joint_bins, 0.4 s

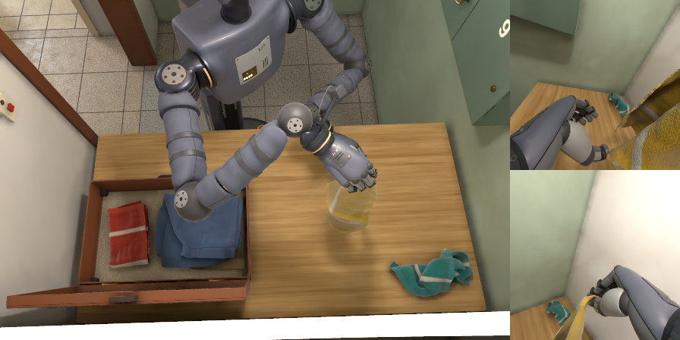R joints 89 32 -55 111 46 -85 75, 583 -51 557, 40 37 -83, 91 -7 41, 0, tips 14 45 124, 22 53 126, 3 50 126, -12 47 122, -28 49 109. L joints 36 25 -71 123 -21 -103 143, 504 60 229, 70 -39 -59, -49 -87 0, 52, tips 15 -14 124, 21 -81 125, 4 -80 125, -13 -81 122, -28 -83 109. Torso joints 798. Base. Camera 661 -430 1402, -28 21 -94, 65 76 -2

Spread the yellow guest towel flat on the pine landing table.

128 128 128 128 128 128 128 0 128 128 128 128 128 128 128 128 128 128 128 128 128 128 128 128 128 128 128 128 128 128 139 128 128 128 128 128 128 128 128 128 128 128 128 128 128 128 128 128 128 128
